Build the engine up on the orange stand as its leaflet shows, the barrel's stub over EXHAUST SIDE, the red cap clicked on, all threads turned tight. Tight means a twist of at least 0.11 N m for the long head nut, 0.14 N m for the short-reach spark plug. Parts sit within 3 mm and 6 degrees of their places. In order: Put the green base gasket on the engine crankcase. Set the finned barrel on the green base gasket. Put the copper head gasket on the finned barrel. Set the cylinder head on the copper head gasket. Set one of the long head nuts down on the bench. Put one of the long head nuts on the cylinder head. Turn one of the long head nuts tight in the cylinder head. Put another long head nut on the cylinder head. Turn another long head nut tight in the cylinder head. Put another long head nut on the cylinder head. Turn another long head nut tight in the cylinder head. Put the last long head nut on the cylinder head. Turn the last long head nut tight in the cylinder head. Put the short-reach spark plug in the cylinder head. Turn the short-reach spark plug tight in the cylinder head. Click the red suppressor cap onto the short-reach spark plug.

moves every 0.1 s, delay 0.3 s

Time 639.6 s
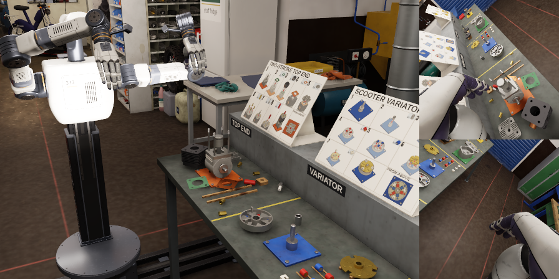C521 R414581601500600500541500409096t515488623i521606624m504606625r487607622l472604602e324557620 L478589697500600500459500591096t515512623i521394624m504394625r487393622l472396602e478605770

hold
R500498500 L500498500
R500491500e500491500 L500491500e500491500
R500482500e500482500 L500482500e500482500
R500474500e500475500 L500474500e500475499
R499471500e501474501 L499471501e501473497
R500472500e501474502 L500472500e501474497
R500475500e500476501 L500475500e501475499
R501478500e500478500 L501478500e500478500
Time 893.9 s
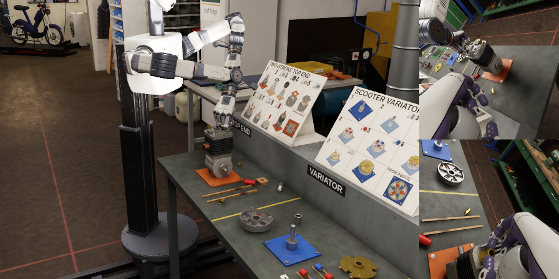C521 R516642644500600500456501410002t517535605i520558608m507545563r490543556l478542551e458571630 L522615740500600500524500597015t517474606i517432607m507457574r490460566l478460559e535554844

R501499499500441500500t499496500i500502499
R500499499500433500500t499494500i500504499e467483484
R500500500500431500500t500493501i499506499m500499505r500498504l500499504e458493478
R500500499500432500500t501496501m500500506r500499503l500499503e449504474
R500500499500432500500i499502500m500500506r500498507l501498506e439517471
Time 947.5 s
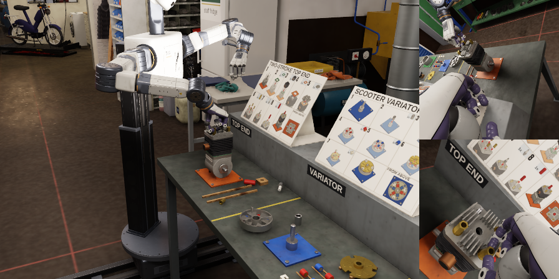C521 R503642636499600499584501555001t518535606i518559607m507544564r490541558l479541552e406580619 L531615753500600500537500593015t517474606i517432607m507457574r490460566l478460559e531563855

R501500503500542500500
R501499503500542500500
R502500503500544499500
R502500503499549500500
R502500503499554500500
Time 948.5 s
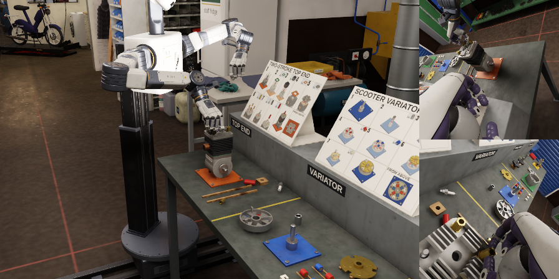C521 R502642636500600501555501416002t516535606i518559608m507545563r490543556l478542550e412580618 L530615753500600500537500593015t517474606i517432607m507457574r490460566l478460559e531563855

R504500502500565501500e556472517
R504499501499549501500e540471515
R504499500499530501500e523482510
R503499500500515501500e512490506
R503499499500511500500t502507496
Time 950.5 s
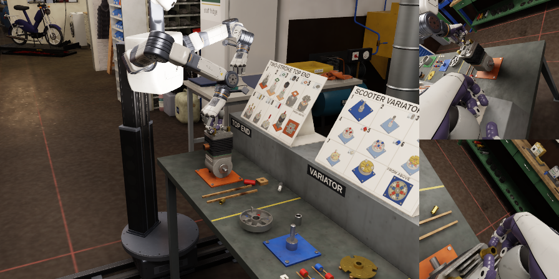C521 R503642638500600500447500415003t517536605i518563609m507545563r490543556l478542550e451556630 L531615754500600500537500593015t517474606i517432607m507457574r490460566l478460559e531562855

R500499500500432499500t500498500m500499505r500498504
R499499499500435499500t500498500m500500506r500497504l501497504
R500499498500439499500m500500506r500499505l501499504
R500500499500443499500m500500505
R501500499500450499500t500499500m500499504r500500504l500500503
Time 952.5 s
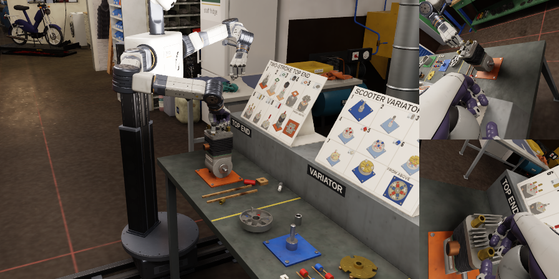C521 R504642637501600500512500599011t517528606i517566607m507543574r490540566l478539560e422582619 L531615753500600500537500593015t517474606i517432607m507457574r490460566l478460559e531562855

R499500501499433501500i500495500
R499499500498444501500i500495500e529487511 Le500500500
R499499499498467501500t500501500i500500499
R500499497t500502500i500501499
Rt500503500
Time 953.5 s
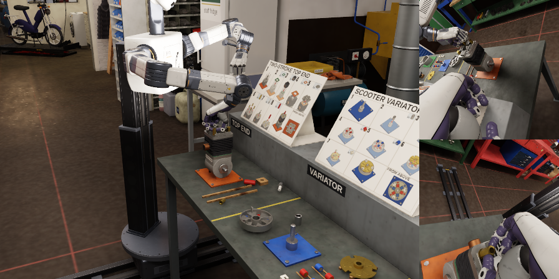C521 R503642638500600501408500539002t517536606i518562608m507543574r490540566l478539560e450579626 L531615753500600500537500593015t517474606i517432607m507457574r490460566l478460559e531563855

R501501498500556499500t501507495i502491495e473503490 Le500500500
R501500498500565499500i501492496m500500497r500500497l501500497
R500500498500567500500m500500497r500500497l501500497
R500499498500568500500t500507497m500500497e445502487
R500499499500568500500m500500497r500500497l500500498
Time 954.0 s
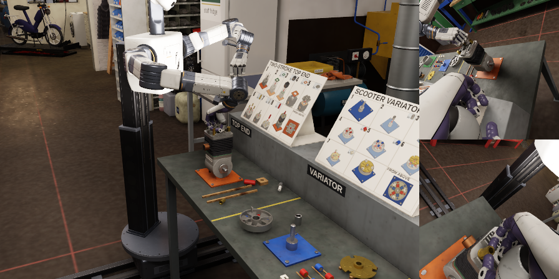C521 R504642638500600500437500578001t518537605i518561607m507543572r490540563l479539557e445580624 L531615753500600500537500593015t517474606i517432607m507457574r490460566l478460559e531563855

R499499499500568499500m500500497r500500497l500500498
R499500500501565499500e440497498 Le500500499
R499500501501560499500t501509496m500500497r499501497l500501498
R500500501500555499500
R500499502500549499500
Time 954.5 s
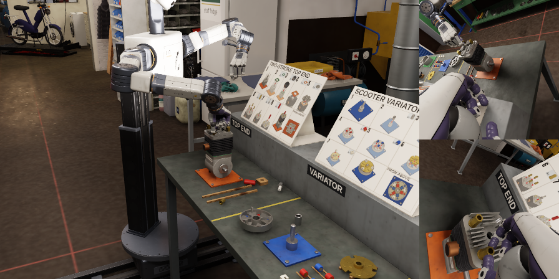C521 R503642636499600499542501591001t517536606i518560607m507543567r491540559l479539554e420581619 L531615753500600500537500593015t517474606i517432607m507457574r490460566l478460559e531562855

R501499503500544499500m500501498r500501499l500501499
R501500503500542499500
R501500503499541500500
R501500503499541500500i501493497m500501499r500501499l500501499
R502500503499542500500
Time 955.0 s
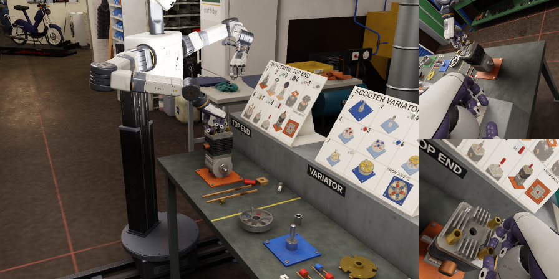C521 R503642636499600500596501528002t517535606i518560607m507544564r490541557l479541552e401580620 L530615753500600500537500593015t517474606i517432607m507457574r490460566l478460559e531562855

R502500503499544499500
R502500503499549499500
R503500503499553500500e541497495
R503500503500559500500
R503500503499564501500e568494500 Le500500499
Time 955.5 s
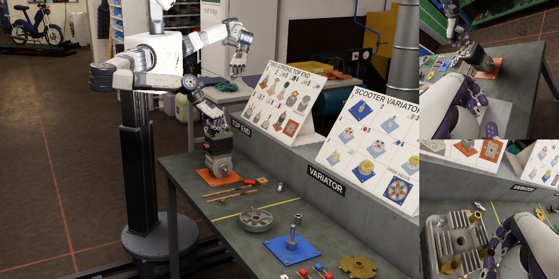C521 R502642636500600500591500459002t516535606i518560607m507545562r490542556l478542551e401580620 L530615753500600500537500593015t517474606i517432607m507457574r490460566l478460559e531562855

R504500502499567501500
R504500502499568501500e571498509 Le500500499
R504500502499568501500e565488514
R504500502499564502500e557473517 Le500503501
R504499501499547502500e540473515
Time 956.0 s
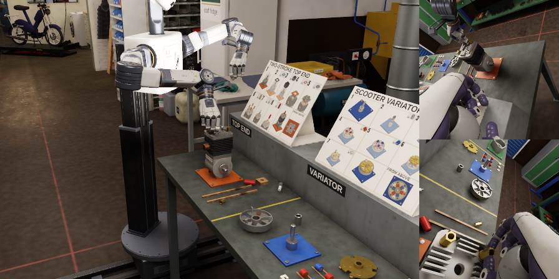C521 R502642637501600501512501401002t516535606i518560607m507545562r490542556l478542551e425579619 L530615753500600500537500593015t517474606i517432607m507457574r490460566l478460559e531562855

R504499500499527501500e522482510
R503499500500513500500e510491505
R502499499500509500500
R503499499500508500500
R503499499500508501500
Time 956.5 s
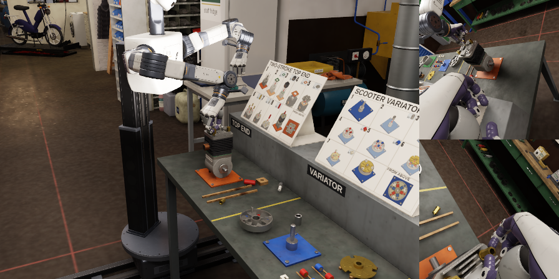C521 R502642638500600500439500421001t516537606i518561608m507545562r490542556l478542551e447571625 L531615753500600500537500593015t517474606i517432607m507457574r490460566l478460559e531563855

R503499499500508500500
R502500499500508500500
R502500499500508500500t504507495r500501500
R502500499500508500500
R503499499500508500500
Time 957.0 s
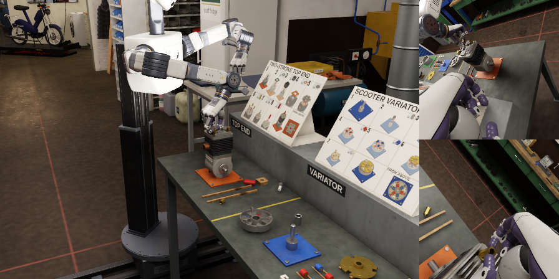C521 R502642638500600500428500430001t516537606i518561608m507545562r490542556l478542551e449571626 L531615753500600500537500593015t517474606i517432607m507457574r490460566l478460559e531563855

R503499499500508500500
R503499499500508500500
R503501501501507500500e507493504
R504502505501506501500t501507496e515466513
R503500501501505500500t500506498i501493497e520441524
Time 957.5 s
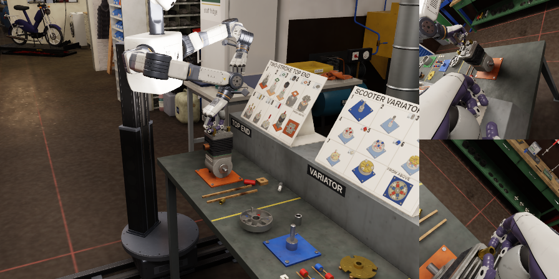C521 R502642638500600500419500441001t518537605i518561608m507545562r490543556l478542551e450572626 L530615753500600500537500593015t517474606i517432607m507457574r490460566l478460559e531563855

R502498497500485500500t499502500i500497499e509448519
R501498496499458499500t499498500i500500501e486481499
R500499497500438500500t500496502i500502500e467506482
R500500497500433500500t500494501i499504499e456517476
R500501497500431500500t500495502i500503499e445525474
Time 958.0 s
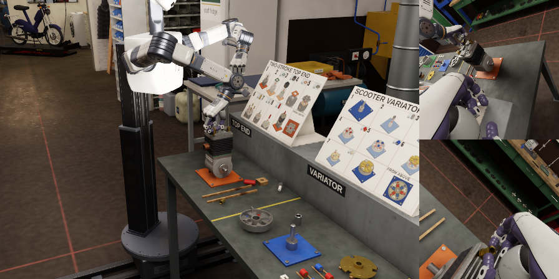C521 R503642638500600500422500437001t518538605i518562608m507545562r490543556l478542551e455556632 L531615753500600500537500593015t517474606i517432607m507457574r490460566l478460559e531563855

R500500499499431500500t500496499i500502499m500499502r500499502l500499501e436528476
R500499500499432499500t500497500m500498507r500498504l500499503e426531480
R500499500499433499500r500499504
R499500499500437499500t499498500m500500506r500499504l501499506
R500500499500441499500m500500505r500500504l501499504
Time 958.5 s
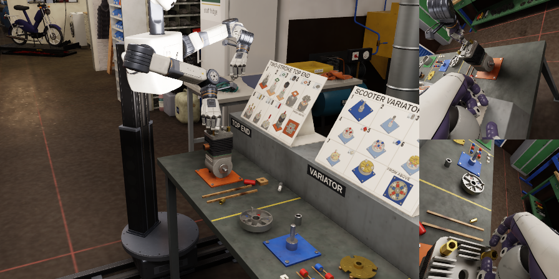C521 R503642637499600501522501402009t518531606i517566608m507545564r490542557l478541551e434564622 L531615753500600500537500593015t517474606i517432607m507457574r490460566l478460559e531563855

R500500499500447499500l500500503
R501499499500453499500m499500503l500500502
R501499500500457499500r500500502
R501500500500459499500m500500501
R501500499500460499500i500499500l500500501
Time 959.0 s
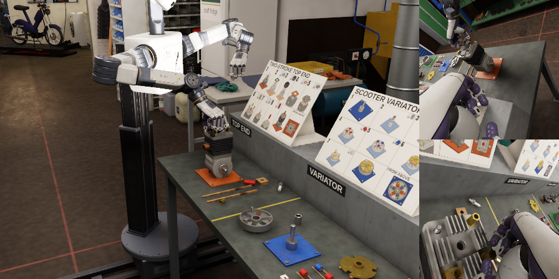C521 R503642637499600500593501463011t517529606i518566607m507543573r490541563l478540557e405574619 L531615753500600500537500593015t517474606i517432607m507457574r490460566l478460559e531563855

R501500499501462499500r500499501
R502500499501462499500e510509497
R501500500500459500500r500499501l501499501e516515496
R501500501500453500500e525517496
R501500501500447500500
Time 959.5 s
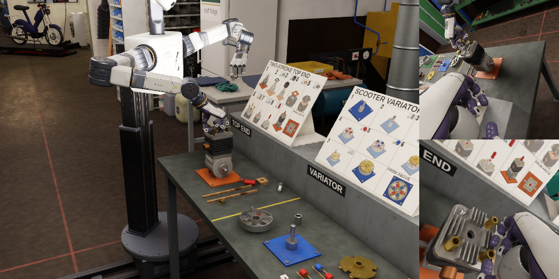C521 R503642636500600500596500528011t517529606i518566607m506543574r490541565l478540559e401575620 L531615753500600500537500593015t517474606i517432607m507457574r490460566l478460559e531563855

R501500501500440500500
R501499501500436500500
R501500502500434500500
R501500502500433501500t500504500i500496500e562499508
R500500502499432501500
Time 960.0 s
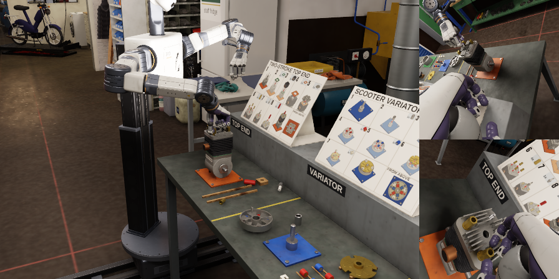C521 R503642637500600499542500591010t517529606i518565607m507543574r490540566l479539560e414581618 L531615753500600500537500593015t517474606i517432607m507457574r490460566l478460559e531563855

R499500501499432501500i500495500
R499501501499432501500t500502500i500495500e544496514
R499500500499436501500t500502500e536485513 Le500500500
R500499499498457501500i500501500
R499499498498481501500t500502500i500500499
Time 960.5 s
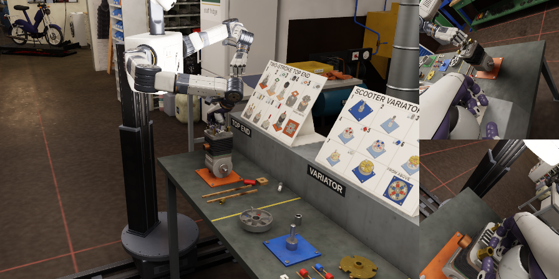C521 R504642638501600501437500578005t517533606i518561608m507543574r490540566l479539560e441582622 L531615753500600500537500593015t517474606i517432607m507457574r490460566l478460559e531563855

Rt500503500i500500499
hold
Rt500503500
Rt501499499i501497499
R501500500499504500500t501503497i501494497m500500498r500501498l500500498
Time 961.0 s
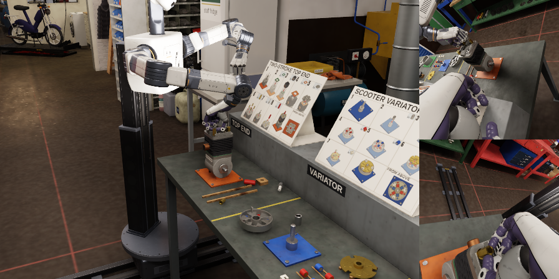C521 R503642638500600501408500539002t517536606i518562608m507543574r490540566l479539560e450579625 L531615753500600500537500593015t517474606i517432607m507457574r490460566l478460559e531563855

R501501499499524500500t502506496i502491496m500500497r500500497e493500497
R501501498500548500500t501507496m500500497l501500497
R501501498500563499500i502491496m500500497r500500497e467502488
R501501497500568499500i501491496m500500497r500500497l501501497
R500500498500569500500m500500497
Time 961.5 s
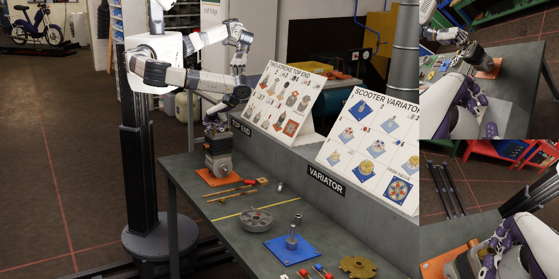C521 R503642638500600500416500555000t518536605i519561607m507543572r491540564l479539558e449579625 L531615753500600500537500593015t517474606i517432607m507457574r490460566l478460559e531563855

R500500498501568500500m500500497r499500497l500500498e441500489
R500500499501568499500t500508497i501492496m500500497l500500498
R499500499500567499500m500500497r500501497l500500498
R499500500500563499500
R500500501500557499500m500501498r500501498l500501498e454497503
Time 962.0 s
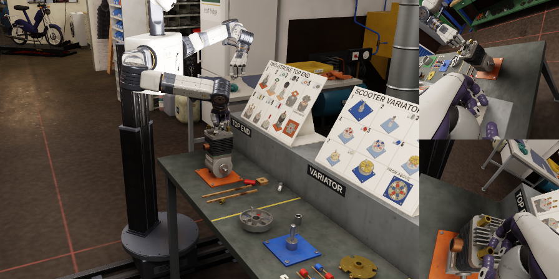C521 R504642637499600499512501599001t518536605i518559607m507543567r490540560l479539554e429580619 L531615753500600500537500593015t517474606i517432607m507457574r490460566l478460559e531563855

R500500501501551499500
R500500502501546499500
R500500502500543499500t502508496m500501499r499501499l500501499
R501500502500541499500
R501500503500541500500
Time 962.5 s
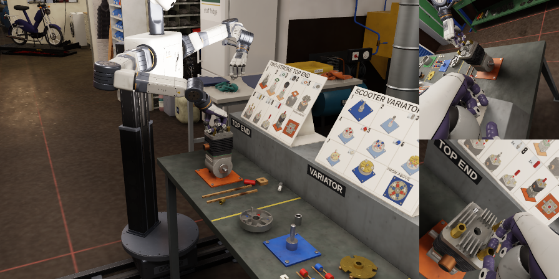C521 R503642636499600500588501547001t517535606i518559607m507544564r490541557l479541552e405579619 L530615753500600500537500593015t517474606i517432607m507457574r490460566l478460559e531563855

R501500503500541500500
R501500503499541500500
R502500503499546499500
R502500503500551499500
R503500503500557500500e548495495
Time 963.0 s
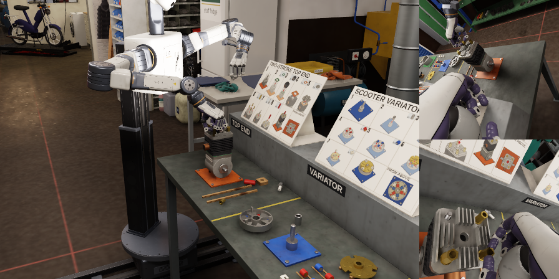C521 R502642636499600500598501480002t517535606i518559607m507545563r490542556l478541551e399579620 L530615753500600500537500593015t517474606i517432607m507457574r490460566l478460559e531563855

R503500503500562500500
R503500503499566501500e571495502
R504500503499568501500
R504500503499567501500e566497511
R504501503500567501500e561484516
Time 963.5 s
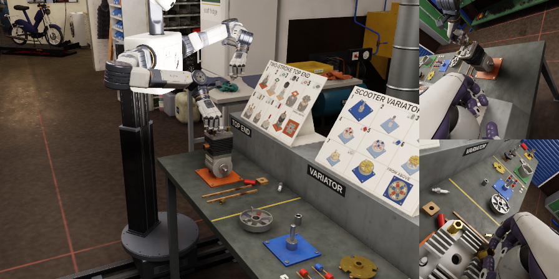C521 R502642636500600501545501411002t516535606i518559607m507545563r490542556l478541551e415578618 L530615753500600500537500593015t517474606i517432607m507457574r490460566l478460559e531563855

R504500502500558501500e549473517
R504499501499538501500e531477513
R504499500499520501500e517487508
R503500500500511500500e508492504
R503500499500509500500
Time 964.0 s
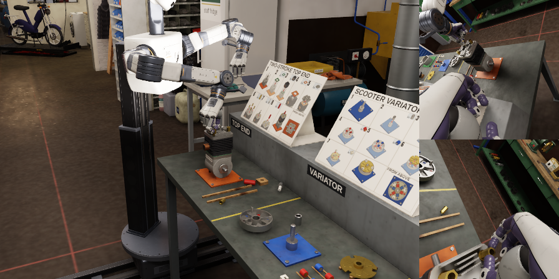C521 R502642637500600500446501416002t516536605i518560608m507545563r490542556l478541551e444573623 L530615753500600500537500593015t517474606i517432607m507457574r490460566l478460559e531563855

R503500499500509500500
R503500500500509500500
R503500499500510500500
R503500499500510500500
R503500499500509500500
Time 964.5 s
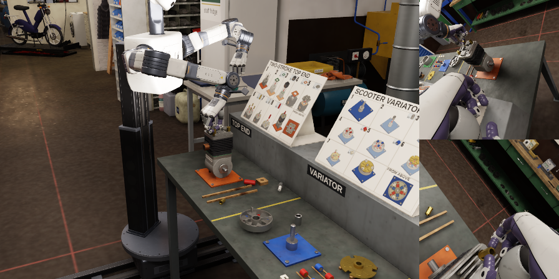C521 R502642638500600500431499428001t517536605i518560608m507545563r490542556l478541551e449570626 L530615753500600500537500593015t517474606i517432607m507457574r490460566l478460559e531563855

R503500499500509500500
R503500499501509499500
R503500501501509500500e505495503
R504502504501508500500e514470512
R503501501500506500500t502506498i501493496r500501500e520445523
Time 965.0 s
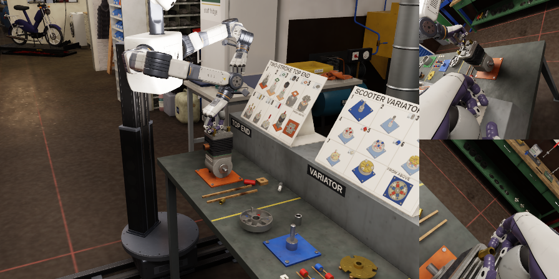C521 R502642638499600500420499440001t517537605i518560608m507545563r490542556l478541551e450571626 L530615753500600500537500593015t517474606i517432607m507457574r490460566l478460559e531563855

R502499498500485499500t500502500i500497499e508450518
R501499497500458499500t499498500i500500501r500499500e486481499
R501500497500438500500t499496502i500502500r500499500e469507483
R500501497500432500500t499494501i499504499e454521474
R500501498500431500500t500495502i500503499e445526474
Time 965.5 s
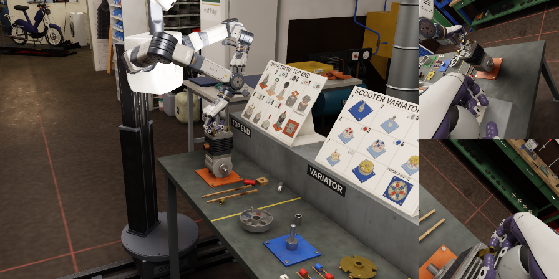C521 R502642638500600500423500437001t518537605i518562608m507545563r490542556l478541551e455556632 L531615754500600500537500593015t517474606i517432607m507457574r490460566l478460559e531563855

R500500499500432499500t500496499m500499502r500500502l500499501e434527476
R500498500500433499500t500498499m500499504e429529482
R500499500500433499500t500498499m500499505r500498503l500500503
R500499499499437499500m500500506r500499506l501499503
R500500499500441499500m500500506l501499506
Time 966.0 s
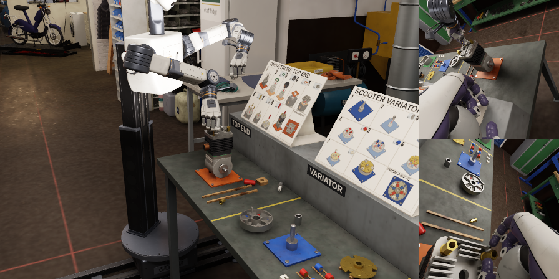C521 R503642637499600501521501402010t517531606i518566608m507545564r490541557l478541551e434564622 L531615753500600500537500593015t517474606i517432607m507457574r490460566l478460559e531563855

R500500499500446499500t501499501m500500505r500500504
R501500500501452499500r500500502l500499504
R501499500501458499500t500499501m500500502r500500502l500500502
R501499500501460499500r500500502
R501500499500461499500
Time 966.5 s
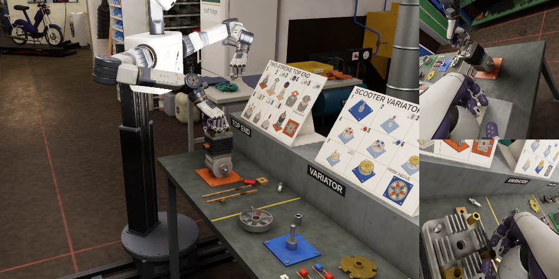C521 R503642636498600500593501464011t517529606i518566608m507544573r490540564l479539558e405574619 L531615753500600500537500593015t517474606i517432607m507457574r490460566l478460559e531563855

R502500499500461499500e504504499
R502500500501462499500
R501500501501458499500e517511496
R501499501500454500500e524515496
R501501501500449500500
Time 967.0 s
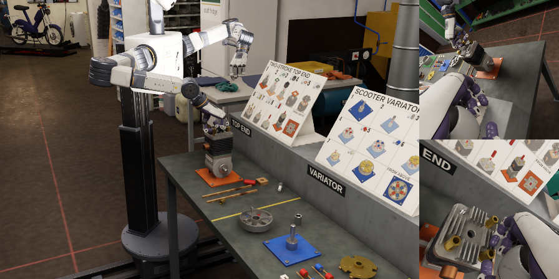C521 R503642636499600499596501528012t517528607i518566608m507544574r490540566l478539559e401576620 L531615753500600500537500593015t517474606i517432607m507457574r490460566l478460559e531563855

R501500501500443500500
R502499501501437500500
R501500502500434500500
R501500502500433500500t500505500i500495500
R500500501499433501500e558498511
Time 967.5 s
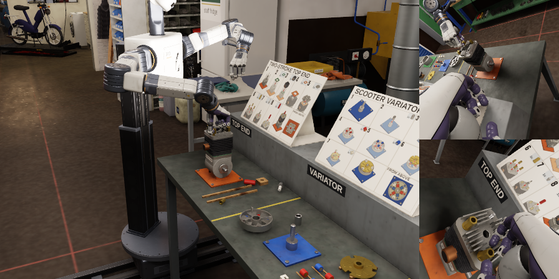C521 R503642637500600499544500590012t517528607i518566608m507544574r490540566l478539559e414581618 L531615753500600500537500593015t517474606i517432607m507457574r490460566l478460559e531563855

R499500501499432501500i500495500
R499500500498431501500i501495500
R499500500499434501500i501495500e536488514
R500499499498455501500t500501500i500499500
R500499498498478501500t500503500i500500499
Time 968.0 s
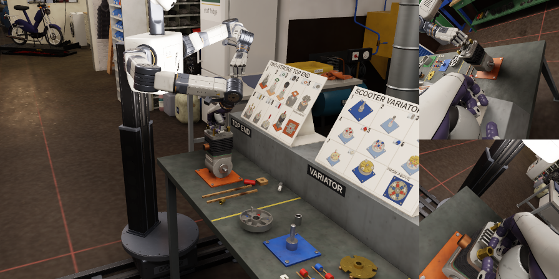C521 R504642638501600501439500579005t517533607i518561608m507544574r490540566l478539559e440582622 L531615753500600500537500593015t517474606i517432607m507457574r490460566l478460559e531563855

Rt500503500e504495502
Rt500503500
Rt500503499
R500500499
R500500499500512500500t501500498i501496498
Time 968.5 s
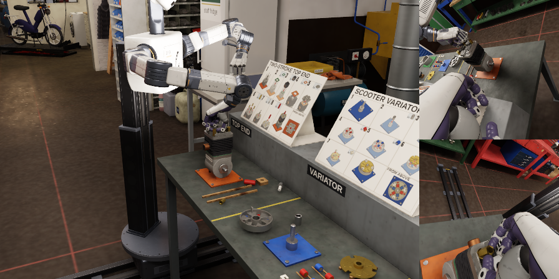C521 R503642638500600501408500538002t517536607i518562609m507544574r490540566l478539559e450579626 L531615753500600500537500593015t517474606i517432607m507457574r490460566l478460559e531562855

R500501499500535500500t501503497i501492496m500500497r500500498l501500498
R501501498500556500500t501507495i502489494r500500497e473505490
R501501498500566500500t501507496i502491495m500500497l501500497
R501500498500568500500m500500497r500500497e453501486 Le500499499
R500500498500568499500m500500497r500500497l500500498
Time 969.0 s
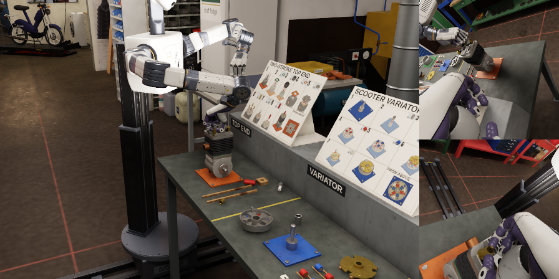C521 R503642638500600500421500562001t517536606i518560608m507544573r490540565l479539558e448579625 L531615753500600500537500593015t517474606i517432607m507457574r490460566l478460559e531563855

R499500499500567499500m500500497l500500498e440500490
R499500499500567499500m500500497r500500497l500500498
R499500500501565499500
R499500501501560499500t501509496m500500497r500501497l500501498e449497502
R499499501501554499500
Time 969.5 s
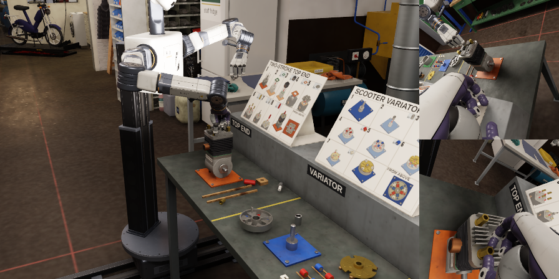C521 R504642637500600499521501598002t517535605i519560607m507544568r490540561l479540555e426580619 L531615753500600500537500593015t517474606i517432607m507457574r490460566l478460559e531562855

R500499502500549499500t502509496i501492497m500500497l500501498
R500499502500544499500
R500500503500541499500m500501498r500501499l500501499
R500500503500540500500
R501500503500540500500
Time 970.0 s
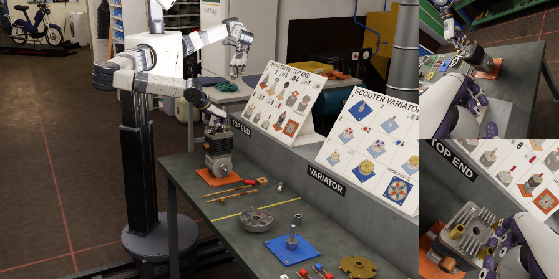C521 R503642636499600500591501542002t517535606i519559607m507544564r490540557l478541552e404579619 L531615753500600500537500593015t517474606i517432607m507457574r490460566l478460559e531562855

R501500503499540500500r499501499
R502500504499542499500
R502500504499548499500
R502500503500553500500e539497496
R503500503500559500500
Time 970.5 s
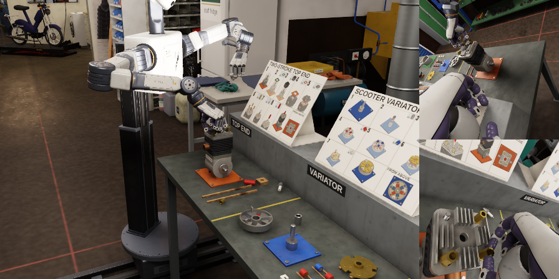C521 R502642636499600500597501477002t517535606i519559608m507545563r490542556l478542551e399579620 L530615753500600500537500593015t517474606i517432607m507457574r490460566l478460559e531562855

R503500503499563500500e565494499
R504500503499566501500
R504500503499567501500e570499508
R504500503499568501500e566495513
R504500502499567501500e559479517
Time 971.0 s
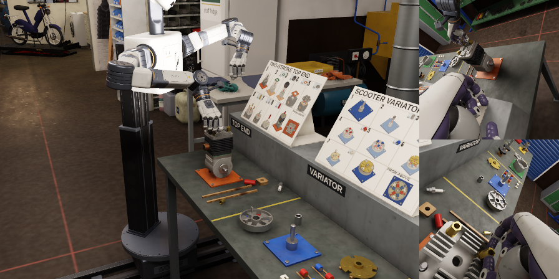C521 R502642636501600501539501408002t516535606i519559608m507545563r490542556l478542551e417579618 L530615753500600500537500593015t517474606i517432607m507457574r490460566l478460559e531562855

R504499502499552502500e545476516
R504499501500531501500e525480511
R503499500500515500500e512490506
R503499499500509500500
R503499499500509500500e508495504
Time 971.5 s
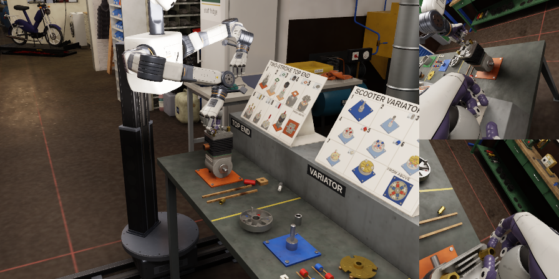C521 R502642638500600500443500418001t516537605i519560609m507545563r490542556l478542551e445573624 L531615753500600500537500593015t517474606i517432607m507457574r490460566l478460559e531562855

R503499499500509500500
R503499499500508500500t504507496i501491494r500501499
R503499499500508500500
R503499499500508500500
R503499499500509500500
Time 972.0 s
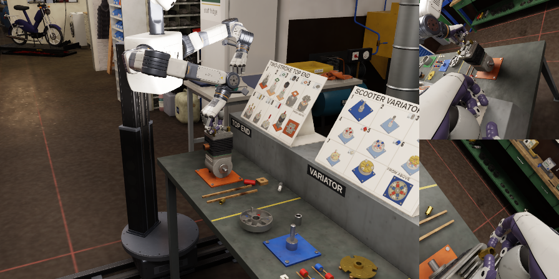C521 R502642638500600500430500428001t517537605i519560609m507545563r490542556l478542551e449570626 L531615753500600500537500593015t517474606i517432607m507457574r490460566l478460559e531562855

R503499499500509500500
R503499499500509500500
R502499499500508500500
R504501503501507500500e507489505
R504502505501506501500e517461516
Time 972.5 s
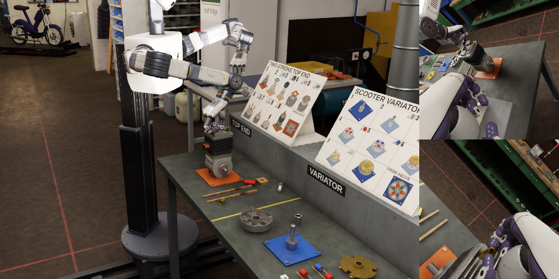C521 R502642638500600500421500439001t518537605i518560608m507545563r490543556l478542551e450571626 L530615753500600500537500593015t517474606i517432607m507457574r490460566l478460559e531562855

R503500501500503500500t501505498i501493496e520441525
R501498498499482499500t499500501i500497500e504457514
R501498497500458499500t499498501i500500501e483486496
R500499497501443500500t500495501i500502500e469510482
R500500497500439500500t500494500i500504499m500500501r500500501e460520477
